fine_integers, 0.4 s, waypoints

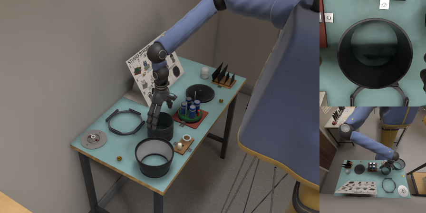R 641 -131 895, 0 0 -100, 1 100 0, 152, tips 0 -92 176, 15 90 178, -15 91 178. Base. Camera -36 996 2070, 40 -65 -65, -85 -52 0
64060,-13059,89550,-168,-31378,20,15230,0,-9175,17637,1517,9026,17827,-1517,9058,17798,0,0,0

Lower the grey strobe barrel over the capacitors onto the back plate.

64070,-12803,86030,-115,-31379,2,15230,0,-9134,17667,1517,9029,17852,-1517,9071,17802,3,-2,5
